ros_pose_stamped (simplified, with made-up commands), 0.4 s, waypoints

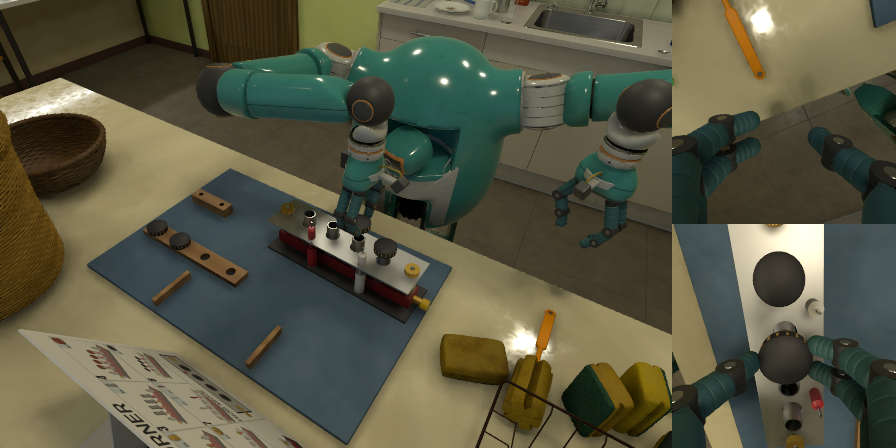R 397 -60 165, 0 0 -100, 95 -32 0, 36, tips 0 -27 145, 12 26 146, -12 26 147. L 318 313 190, -1 0 -100, -64 -77 1, 37, tips 0 28 146, 12 -27 147, -12 -26 146. Base. Camera 970 66 683, -71 -21 -67, -31 95 2
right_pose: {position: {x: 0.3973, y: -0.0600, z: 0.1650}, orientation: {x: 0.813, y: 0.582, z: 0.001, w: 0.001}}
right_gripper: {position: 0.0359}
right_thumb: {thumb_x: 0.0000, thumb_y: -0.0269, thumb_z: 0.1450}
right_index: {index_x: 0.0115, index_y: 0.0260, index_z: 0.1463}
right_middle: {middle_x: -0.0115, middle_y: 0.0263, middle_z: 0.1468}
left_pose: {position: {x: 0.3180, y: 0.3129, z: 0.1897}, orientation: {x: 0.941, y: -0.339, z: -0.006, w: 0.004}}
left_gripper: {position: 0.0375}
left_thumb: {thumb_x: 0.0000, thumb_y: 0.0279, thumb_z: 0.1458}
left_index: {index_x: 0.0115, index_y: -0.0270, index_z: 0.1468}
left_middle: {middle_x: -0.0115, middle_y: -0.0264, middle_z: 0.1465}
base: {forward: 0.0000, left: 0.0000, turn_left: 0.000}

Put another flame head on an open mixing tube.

right_pose: {position: {x: 0.3973, y: -0.0589, z: 0.1512}, orientation: {x: 0.810, y: 0.586, z: 0.002, w: -0.001}}
right_gripper: {position: 0.0214}
right_thumb: {thumb_x: 0.0000, thumb_y: -0.0164, thumb_z: 0.1423}
right_index: {index_x: 0.0115, index_y: 0.0184, index_z: 0.1444}
right_middle: {middle_x: -0.0115, middle_y: 0.0171, middle_z: 0.1446}
left_pose: {position: {x: 0.3178, y: 0.3127, z: 0.1898}, orientation: {x: 0.939, y: -0.343, z: -0.008, w: 0.003}}
left_gripper: {position: 0.0378}
left_thumb: {thumb_x: 0.0000, thumb_y: 0.0278, thumb_z: 0.1459}
left_index: {index_x: 0.0115, index_y: -0.0274, index_z: 0.1460}
left_middle: {middle_x: -0.0115, middle_y: -0.0270, middle_z: 0.1470}
base: {forward: 0.0000, left: 0.0002, turn_left: 0.000}
